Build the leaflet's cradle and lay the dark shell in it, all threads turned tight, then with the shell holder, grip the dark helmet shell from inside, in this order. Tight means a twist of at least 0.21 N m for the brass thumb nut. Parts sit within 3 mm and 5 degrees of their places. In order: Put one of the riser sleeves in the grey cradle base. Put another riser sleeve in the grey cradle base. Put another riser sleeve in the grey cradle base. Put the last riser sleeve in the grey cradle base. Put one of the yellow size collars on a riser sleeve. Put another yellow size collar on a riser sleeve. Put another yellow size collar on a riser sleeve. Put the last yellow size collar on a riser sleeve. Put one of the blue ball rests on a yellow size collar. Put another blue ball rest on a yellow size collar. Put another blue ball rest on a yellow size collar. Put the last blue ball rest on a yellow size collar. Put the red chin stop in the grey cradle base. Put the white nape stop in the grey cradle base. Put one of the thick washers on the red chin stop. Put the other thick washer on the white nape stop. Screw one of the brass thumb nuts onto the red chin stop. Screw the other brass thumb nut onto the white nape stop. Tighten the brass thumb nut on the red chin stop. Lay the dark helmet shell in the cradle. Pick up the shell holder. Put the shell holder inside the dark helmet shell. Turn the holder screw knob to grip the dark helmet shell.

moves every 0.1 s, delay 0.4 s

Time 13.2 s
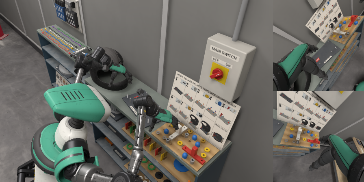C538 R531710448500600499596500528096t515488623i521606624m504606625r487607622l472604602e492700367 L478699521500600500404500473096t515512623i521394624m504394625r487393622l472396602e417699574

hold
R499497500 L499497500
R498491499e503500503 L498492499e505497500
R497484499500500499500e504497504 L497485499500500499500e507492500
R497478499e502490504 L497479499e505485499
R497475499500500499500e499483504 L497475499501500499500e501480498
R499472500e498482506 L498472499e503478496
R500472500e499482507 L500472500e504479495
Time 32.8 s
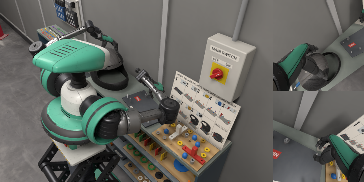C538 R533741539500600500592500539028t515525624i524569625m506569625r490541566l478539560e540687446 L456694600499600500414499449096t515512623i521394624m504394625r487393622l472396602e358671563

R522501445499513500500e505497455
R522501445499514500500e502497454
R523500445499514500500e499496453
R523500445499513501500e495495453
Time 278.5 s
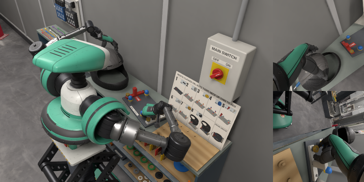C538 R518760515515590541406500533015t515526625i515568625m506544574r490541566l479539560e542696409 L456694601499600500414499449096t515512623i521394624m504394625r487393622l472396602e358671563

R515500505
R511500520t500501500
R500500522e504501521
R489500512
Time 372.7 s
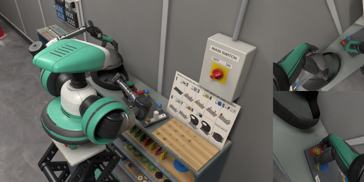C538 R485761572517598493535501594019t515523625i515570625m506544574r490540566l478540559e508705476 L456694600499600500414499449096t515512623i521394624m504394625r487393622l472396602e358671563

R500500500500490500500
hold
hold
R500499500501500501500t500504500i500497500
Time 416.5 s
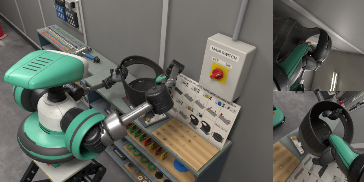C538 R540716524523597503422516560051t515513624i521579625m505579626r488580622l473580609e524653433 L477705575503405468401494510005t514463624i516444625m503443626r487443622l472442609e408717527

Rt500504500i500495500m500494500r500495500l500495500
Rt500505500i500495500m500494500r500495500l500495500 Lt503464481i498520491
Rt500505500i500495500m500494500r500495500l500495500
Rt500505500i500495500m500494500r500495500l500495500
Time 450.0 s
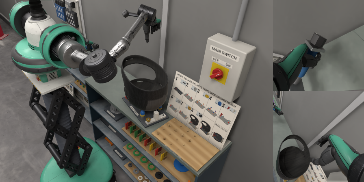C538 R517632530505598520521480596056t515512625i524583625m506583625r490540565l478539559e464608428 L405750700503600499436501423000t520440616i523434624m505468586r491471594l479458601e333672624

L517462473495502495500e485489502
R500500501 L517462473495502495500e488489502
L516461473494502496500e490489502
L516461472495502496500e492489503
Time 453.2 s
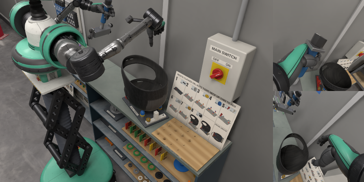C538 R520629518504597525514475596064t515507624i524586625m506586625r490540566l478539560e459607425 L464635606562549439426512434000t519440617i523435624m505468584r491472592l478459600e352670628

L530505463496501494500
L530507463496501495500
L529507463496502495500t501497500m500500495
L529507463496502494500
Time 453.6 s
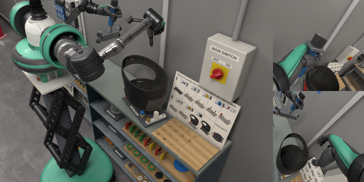C538 R520629518504597525514475596064t515507624i524586625m506586625r490540566l478539560e459607425 L476633590565537434425515435000t519440617i523434624m505468584r491472592l478460600e366677621

L530507464496501494500e521505479
L530507464496501495500t501497500m500500495r500501498e521497489
L530507464496501494500r500503495e521498484
L530507464496501494500e522504472
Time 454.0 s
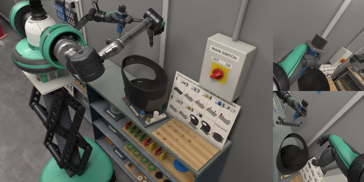C538 R520629518504597525514475596064t515507624i524586625m506586625r490540566l478539560e459607425 L489635575566525429425517436000t519440618i523434624m505467582r491473591l479461599e376682609

L529507464496501495500e521506465
L518504475498500497500m500500496e514503476
L506501490m500500495r500501499
hold
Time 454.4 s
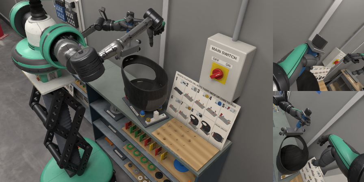C538 R520629518504597525514475596064t515507624i524586625m506586625r490540566l478539560e459607425 L502638560566513426425519436000t519440618i523434624m505467581r491474588l479461599e385683601

L498498503501500501500m500500495
Ll503503497
L499498500m500500495r500501500l503504496
hold
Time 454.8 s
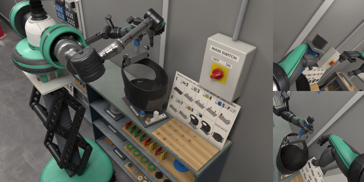C538 R520630518504597525514475596064t515507624i524586625m506586625r490540566l478539560e459607425 L509640551566507426426521436000t519440618i523434624m505466580r491475587l479462598e388684594

hold
hold
hold
hold
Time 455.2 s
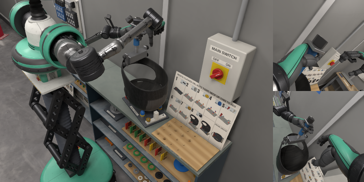C538 R520629518504597525514475596064t515507624i524586625m506586625r490540566l478539560e459607425 L509640552566507425426520436000t519440618i523434624m505466580r491475587l479463597e388684595

hold
L499499499
hold
L499499499
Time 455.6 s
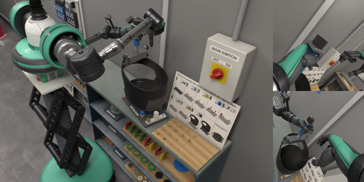C538 R520629518504597525514475596064t515507624i524586625m506586625r490540566l478539560e459607425 L509640552566507425426521436000t519440618i523434624m505466580r491475588l479463597e388684595

hold
hold
hold
B500498500
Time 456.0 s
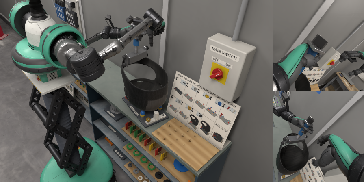C538 R520629518504597525514475596064t515507624i524586625m506586625r490540566l478539560e459607425 L509640551566507425426521436000t519440618i523434624m505466579r491475588l479463597e388684594

B500490500
B500478501
B500468501
B501463501
B501464500
B500470501
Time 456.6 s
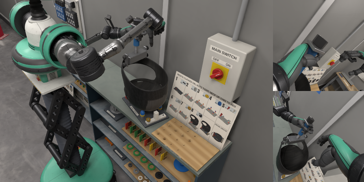C538 R520629517505597525514475596064t515507624i524586625m506586625r490540566l478539560e462607422 L509640551566507425426520436000t519440618i523434624m505466579r491475588l479464596e391684591

B500481501
hold
hold
hold
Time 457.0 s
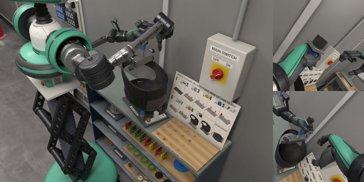C538 R532630504504597525514474596064t515507624i524586625m506586625r490540566l478539560e471607411 L521640537566508426426521436000t519440618i523434624m505466579r491475588l479464596e400684580

L498498501
hold
hold
hold
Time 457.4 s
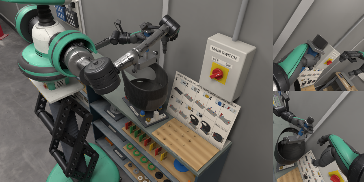C538 R533629504504597525514475596064t515507624i524586625m506586625r490540566l478539560e473607410 L522640537567507426426521436000t519440618i523434624m505466579r491475588l479464596e401684579

hold
hold
hold
L497507496502507500500
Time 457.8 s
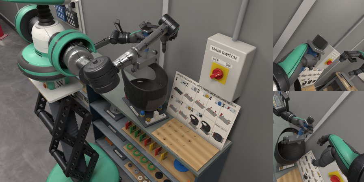C538 R534630503504597525514474596064t515507624i524586625m506586625r490540566l478539560e473607410 L522640536567507426426521436000t519440618i523434624m505466579r491475588l479464596e401684579

L496516493503515498500
L495521496503517498500
L495521500503515498500
L496524503502510499500
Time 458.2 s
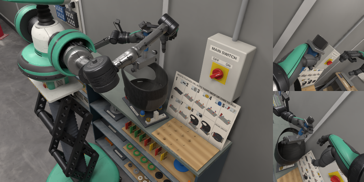C538 R533629504504597525514475596064t515507624i524586625m506586625r490540566l478539560e473607410 L522640537566507425426521436000t519440618i523434624m505466579r491475588l479464596e401683581

L497526503502505500500
L498527500
L499526499
L500527499
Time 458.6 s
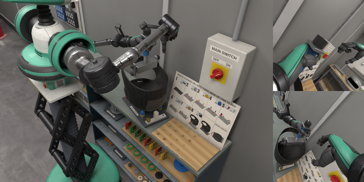C538 R533629503504597525514475596064t515507624i524586625m506586625r490540566l478539560e473607410 L519649533548507413415526455000t519440618i523434624m505466579r491475588l479464596e400673598

L499527500
L499526501
L499525501
L499519500
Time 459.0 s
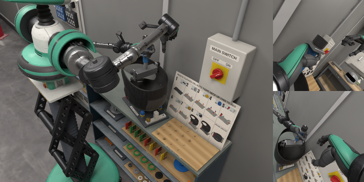C538 R533629503504597525514475596064t515507624i524586625m506586625r490540566l478539560e473607410 L519661533546507411413526457000t519440619i523434624m505466579r491475588l479464596e399673599

L499514499
L499510499
L499509500
hold
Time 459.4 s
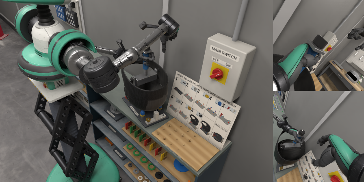C538 R533629503504597525514475596064t515507624i524586625m506586625r490540566l478539560e473607410 L519673534546507411413526457000t519440619i523434624m505466579r491476588l479464596e398674598

L500500500
hold
L499498500
hold
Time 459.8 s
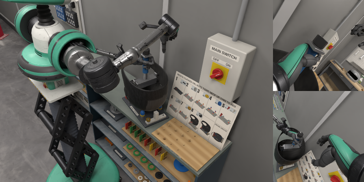C538 R533629503504597525514475596064t515507624i524586625m506586625r490540566l478539560e473607410 L519678533546507411413526457000t519440619i523434624m505466579r491476588l479464596e399675597

L499498500
hold
hold
hold
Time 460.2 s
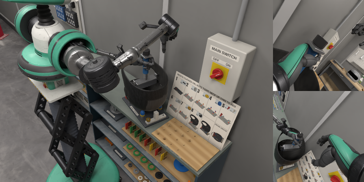C538 R533629503504597525514475596064t515507624i524586625m506586625r490540566l478539560e473607410 L519678533546507411413526457000t519440619i523434624m505466579r491476588l479464596e399675597

hold
L500498499
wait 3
R493504515498487500500 L500497498501500500500
R487508531497473500500 L501497497500500500500
